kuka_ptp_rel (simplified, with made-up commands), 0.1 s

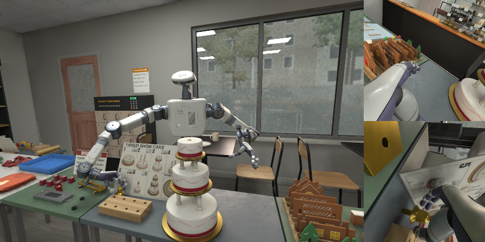R joints 68 53 -104 45 -21 93 -15, 526 -369 53, 41 71 -58, -87 50 0, 43, tips 15 18 124, 24 76 125, 7 76 125, -10 40 66, -22 39 60. L joints -23 51 13 134 29 -45 95, 479 301 192, 52 -63 -57, -77 -64 0, 96, tips 15 28 114, 21 -121 114, 4 -122 115, -12 -123 111, -28 -118 91. Torso joints 707. Base. Camera 1469 69 588, -98 -8 -16, -7 100 -4

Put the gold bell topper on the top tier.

R: GRIP(33.3)
